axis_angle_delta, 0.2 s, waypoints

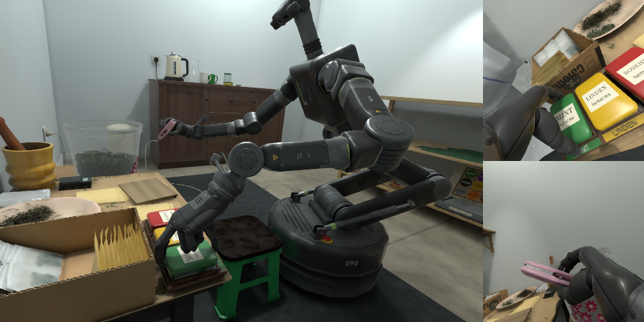R 752 -177 161, 27 94 -19, 78 -10 61, 24, tips 9 27 123, 24 65 124, 6 66 124, -10 42 57, -22 41 52. L 574 569 44, 0 2 -100, -91 -40 -1, 96, tips 13 11 123, 24 -102 125, 6 -102 125, -10 -43 56, -22 -42 51. Base. Camera 537 1031 379, -11 -95 -28, -99 9 8

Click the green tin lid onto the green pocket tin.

right position: 0.0 0.0 -0.1; rotation: 0.29 -0.10 -0.95 0.4; gripper: 0.9; thumb: 0.2 1.7 -0.5; index: -0.1 -0.8 -0.2; middle: -0.1 -0.8 -0.3; ring: 0.0 0.0 0.0; little: 0.0 0.0 -0.1
left position: 0.0 0.0 0.0; rotation: 0.52 -0.83 -0.21 0.4; thumb: 0.0 0.0 -0.1; index: 0.0 0.0 0.1; middle: 0.0 -0.2 0.0; ring: 0.0 0.0 0.0; little: 0.1 0.0 0.1
base: 0.0 0.0 0.0
